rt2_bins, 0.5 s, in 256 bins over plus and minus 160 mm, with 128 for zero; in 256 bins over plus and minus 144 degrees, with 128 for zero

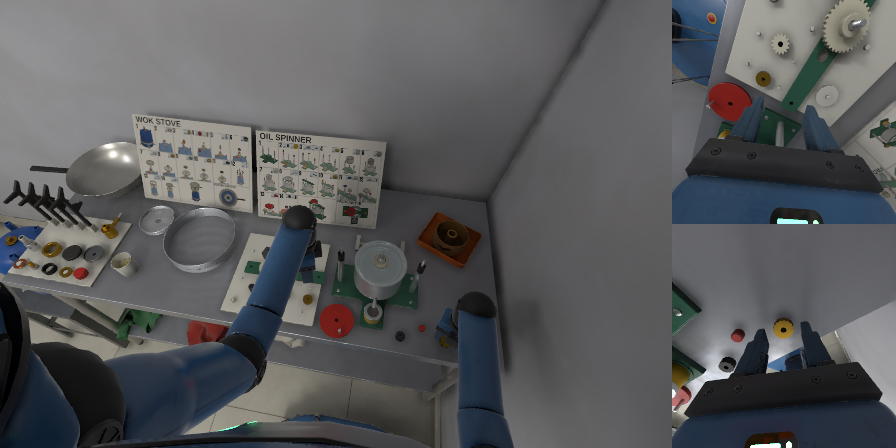R 423 -242 34, 0 0 -100, -39 -92 0, 46. L 521 171 124, -1 0 -100, 94 33 -1, 56. Base. Camera 102 13 951, 58 10 -81, 17 -98 0

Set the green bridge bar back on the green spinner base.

0 128 128 128 128 128 128 129 149 182 81 128 128 114 102 128 128 128
